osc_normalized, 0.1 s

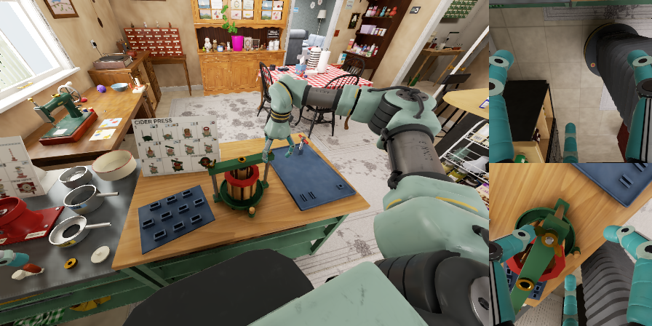R 527 -309 257, 0 0 -100, -100 2 0, 92, tips 0 -55 147, 46 27 146, -46 27 147. L 292 382 364, 0 0 -100, 36 -93 0, 142, tips 0 82 147, 71 -41 147, -71 -41 147. Base. Head -22 43. Camera 102 -8 671, 68 -28 -68, -37 -93 2

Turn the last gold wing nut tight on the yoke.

[0.000, 0.000, 0.000, 0.000, 0.000, 0.000, -0.32, 0.000, 0.000, 0.000, 0.000, 0.000, 0.000, 0.000, 0.000, 0.000, 0.000, 0.000, 0.000, 0.000, 0.000, 0.000, -1.00, 0.000, 0.000, 0.000, 0.000, 0.000, 0.000, 0.000, 0.000, 0.000, 0.000, 0.000, 0.000, 0.000, 0.000]
